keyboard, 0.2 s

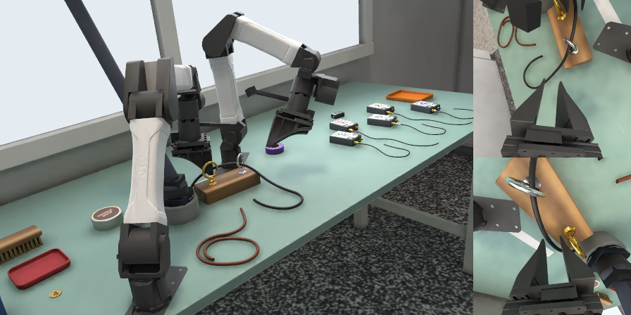R -121 441 1031, -5 100 -6, 10 -6 -99, 28. L 42 391 1051, -38 79 -49, -7 50 86, 26. Camera 504, -4 37 93, 99 12 0

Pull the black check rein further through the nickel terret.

R> x28
